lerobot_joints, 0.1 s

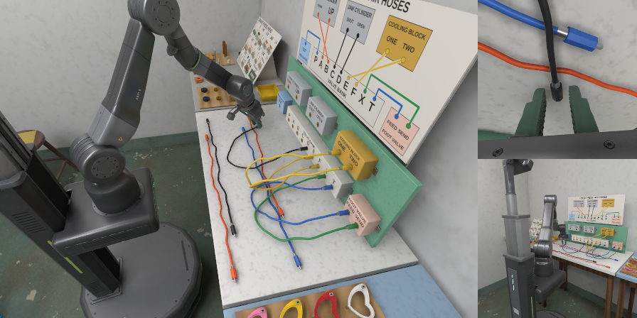R joints -24 45 85 -3 24 6, 647 184 827, 41 15 -90, -35 94 0, 25. Torso joints 380. Base. Camera 278 -635 1439, 24 70 -68, 94 -33 0
{"j1.pos": -23.9, "j2.pos": 45.2, "j3.pos": 85.5, "j4.pos": -3.4, "j5.pos": 23.6, "j6.pos": 6.3, "grip.pos": 22, "t1.pos": 380.1, "forward.pos": 0.0, "left.pos": 0.0, "turn_left.pos": 0.0}

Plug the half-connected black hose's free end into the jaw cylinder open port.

{"j1.pos": -23.9, "j2.pos": 46.2, "j3.pos": 85.0, "j4.pos": -3.4, "j5.pos": 23.0, "j6.pos": 6.3, "grip.pos": 22, "t1.pos": 380.1, "forward.pos": 0.0, "left.pos": 0.0, "turn_left.pos": 0.0}
